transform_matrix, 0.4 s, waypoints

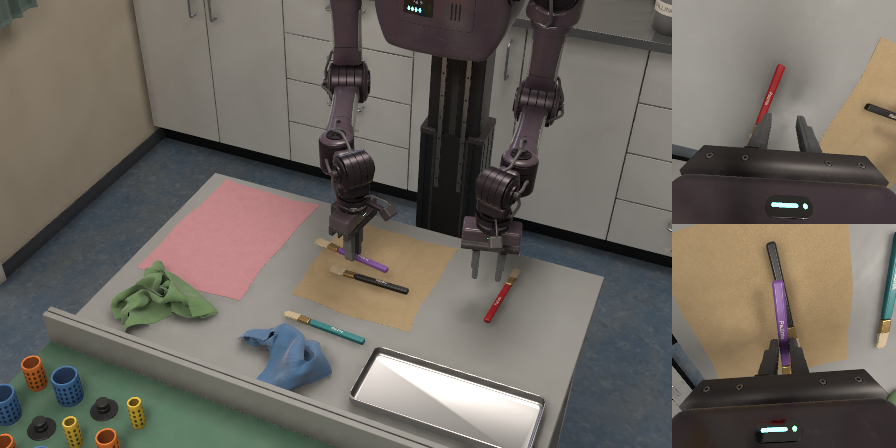R 427 -52 899, 0 -1 -100, 99 -16 0, 15. L 391 223 909, 1 0 -100, 23 -97 0, 35. Base. Camera 1699 501 2069, -71 -33 -62, -41 91 -1
right matrix: 0.162 0.987 -0.001 0.427 0.987 -0.162 -0.006 -0.052 -0.006 0.000 -1.000 0.899; gripper: 0.015
left matrix: 0.973 0.229 0.008 0.391 0.229 -0.973 0.000 0.223 0.008 0.002 -1.000 0.909; gripper: 0.035
base: 0.000 0.000 0.000

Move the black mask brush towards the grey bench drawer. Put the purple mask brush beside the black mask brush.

right matrix: 0.008 1.000 0.006 0.421 1.000 -0.008 -0.004 -0.016 -0.004 0.006 -1.000 0.889; gripper: 0.011
left matrix: 0.999 -0.033 0.007 0.380 -0.033 -0.999 -0.004 0.246 0.007 0.004 -1.000 0.904
